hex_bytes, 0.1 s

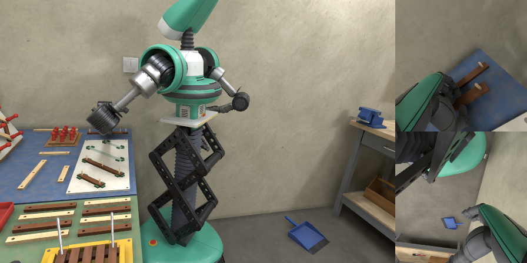R 133 575 1434, 93 28 -23, -25 95 16, 96, tips 15 -12 123, 21 106 124, 4 106 125, -13 107 122, -28 104 102. L -450 536 1340, -1 100 3, 26 3 -97, 7, tips 18 -30 107, 18 -61 108, 7 -44 67, -10 -41 61, -22 -41 54. Base. Camera 557, 3 34 94, 100 -9 0

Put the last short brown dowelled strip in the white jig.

8008008008008008000008008008008008008008008008008008008008008008008128617B28018048AAF65800800800800800800800800800800800800800800800800800800
